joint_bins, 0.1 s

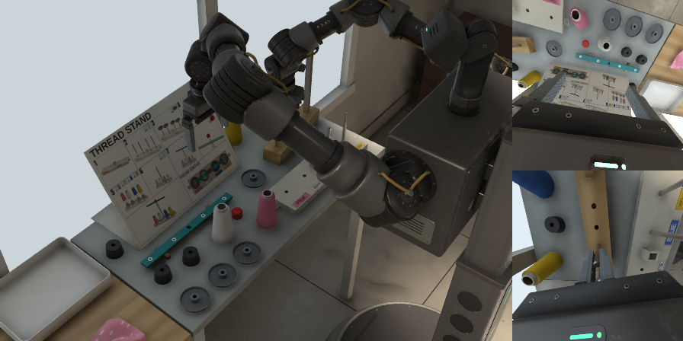R joints 110 -2 -125 77 -69 22 -118, 588 -95 128, 5 -17 -98, -97 -24 0, 9. L joints 135 26 -127 92 -74 39 148, 545 274 319, 0 0 -100, 0 100 0, 110. Torso joints 660. Camera -302 1138 1309, 46 -57 -68, -78 -63 0

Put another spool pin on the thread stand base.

132 128 130 131 126 130 129 0 128 128 128 128 128 128 128 255 128
